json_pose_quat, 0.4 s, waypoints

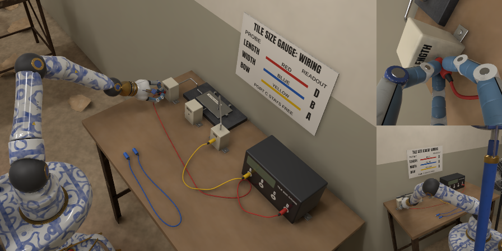R 682 217 57, 85 -3 -53, -53 4 -85, 6, tips 0 -6 145, 12 6 146, -11 6 146. Base. Camera 25 -820 1166, 42 53 -73, 80 -61 1
{"arm": {"position": [0.682, 0.217, 0.057], "rotation": [0.339, -0.600, 0.636, -0.347], "gripper": 0.006, "thumb": [0.000, -0.006, 0.145], "index": [0.012, 0.006, 0.146], "middle": [-0.011, 0.006, 0.146]}, "base": [0.000, 0.000, 0.000]}

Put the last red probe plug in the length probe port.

{"arm": {"position": [0.680, 0.216, 0.053], "rotation": [0.359, -0.590, 0.624, -0.367], "gripper": 0.011, "thumb": [0.000, -0.009, 0.144], "index": [0.014, 0.007, 0.147], "middle": [-0.013, 0.007, 0.147]}}
